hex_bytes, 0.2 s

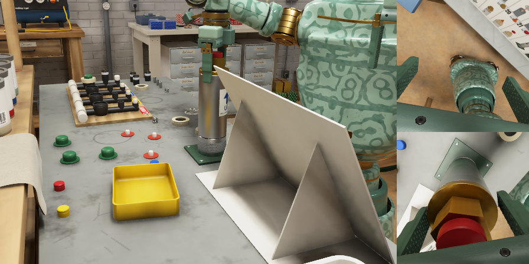R 43 210 961, -1 100 0, 39 0 92, 86. L 365 125 658, 0 100 0, -76 0 65, 110. Base. Camera 430, 1 36 93, 100 -1 0

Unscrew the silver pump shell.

8048008017FA7F6D65386800800800800800800000800800800
